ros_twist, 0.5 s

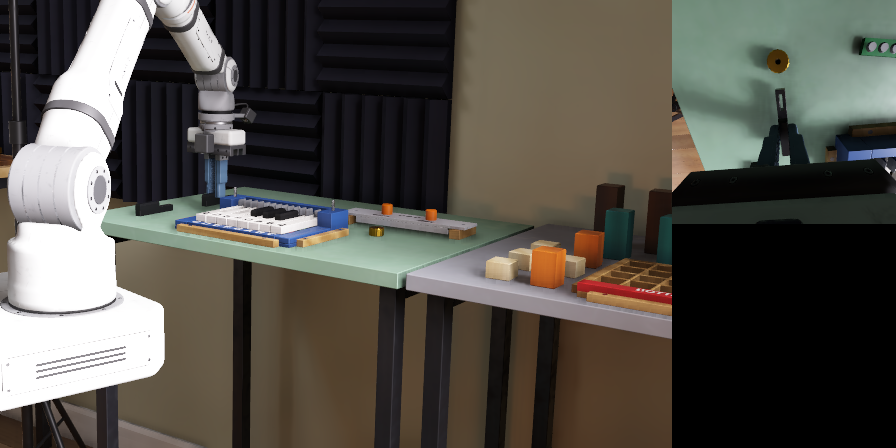R 553 343 816, -1 -1 -100, 25 -97 0, 11. Base. Camera -552 -1255 1119, 65 73 -18, 75 -66 3

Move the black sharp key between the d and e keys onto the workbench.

twist: {linear: {x: 0.000, y: 0.000, z: -0.018}, angular: {x: 0.00, y: 0.00, z: 0.00}}
gripper: {position: 0.026}
cmd_vel: {linear: {x: 0.000, y: 0.000}, angular: {z: 0.000}}
